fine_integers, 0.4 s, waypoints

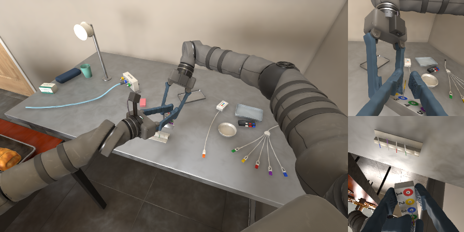R 555 -223 135, -42 59 -68, -47 -79 -39, 33. L 521 -224 178, 33 -91 -23, -94 -34 1, 11. Camera 94 -34 610, 65 -30 -70, -42 -91 0
55468,-22317,13492,-24249,4638,7735,3319,52080,-22404,17805,16636,-11490,13038,1100

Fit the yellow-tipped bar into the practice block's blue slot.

55464,-22318,13536,-24247,4626,7714,0,51554,-20906,20218,16642,-11489,13029,1100
